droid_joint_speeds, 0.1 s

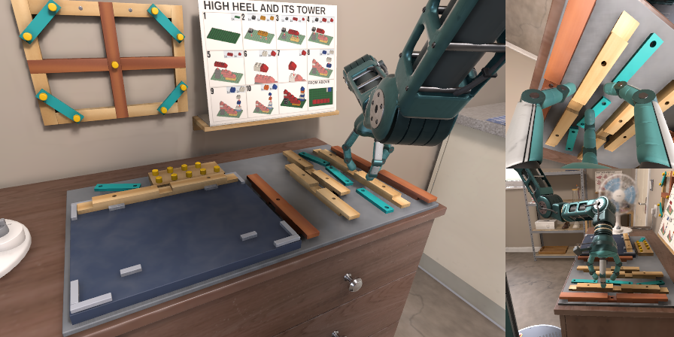R joints 56 28 70 -35 -78 -118, 307 -441 50, 0 0 -100, 44 90 0, 51, tips 0 -34 153, 29 17 152, -29 17 153. Torso joints 807. Base. Camera 102 296 386, 55 -71 -44, -78 -62 3

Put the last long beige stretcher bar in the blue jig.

[0.00, 0.00, 0.01, -0.01, -0.02, 0.03, 0.66, 0.000, 0.000, 0.000, 0.000, 0.000, 0.000, 0.000, 0.000, 0.000, 0.000, 0.000, 0.000, 0.00]
